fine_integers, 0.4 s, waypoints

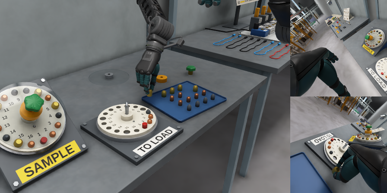R 398 -186 85, 0 0 -100, 98 22 0, 7, tips 15 30 124, 16 60 125, 7 44 65, -10 42 58. L 499 94 436, 0 0 -100, -100 0 0, 96, tips 15 12 123, 21 -106 124, 4 -106 125, -13 -107 122. Base. Camera 1038 378 507, -65 -60 -47, -68 73 1
39779,-18616,8477,19653,24504,-53,683,1496,2989,12399,1564,5970,12489,669,4374,6544,-1022,4161,5750,49892,9414,43577,-22212,22206,6,9600,1505,1199,12308,2110,-10566,12424,397,-10620,12530,-1255,-10689,12155,0,0,0

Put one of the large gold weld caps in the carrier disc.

45706,-16081,8262,22170,22184,-64,0,1592,4076,12114,1669,5005,12154,671,4424,6276,-1020,4211,5642,49893,9410,43512,-22218,22209,-1,9600,1505,1199,12308,2110,-10566,12424,397,-10620,12530,-1255,-10689,12154,-37,2,0
